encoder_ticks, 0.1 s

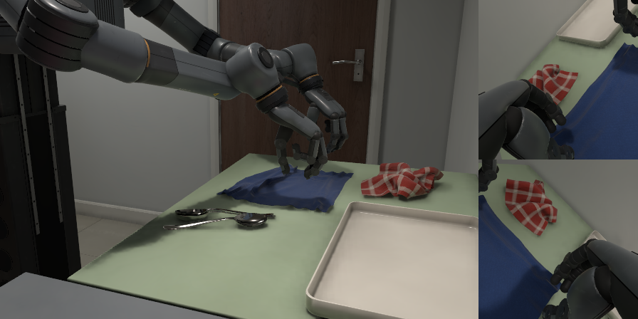R joints 55 33 -77 92 31 -61 70, 593 15 80, -7 0 -100, 97 22 -7, 28, tips 17 25 123, 26 69 124, 6 69 125, -13 41 66. L joints 24 52 -39 100 44 -55 25, 599 237 80, -7 -1 -100, -95 31 7, 28, tips 17 -25 124, 26 -69 124, 6 -69 124, -13 -40 67. Torso joints 726. Base. Camera 804 -838 333, -35 90 -26, 93 37 0
2676,2425,1171,3098,2400,1350,2848,28,17,25,123,26,69,124,6,69,125,-13,41,66,2321,2644,1603,3189,2549,1426,2329,28,17,-25,124,26,-69,124,6,-69,124,-13,-40,67,726,0,0,2048

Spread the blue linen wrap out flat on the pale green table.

2677,2432,1173,3114,2407,1342,2843,28,17,25,123,25,69,124,6,69,125,-13,41,66,2316,2655,1608,3201,2563,1422,2322,27,17,-25,124,25,-69,124,6,-69,125,-13,-40,66,726,0,0,2048
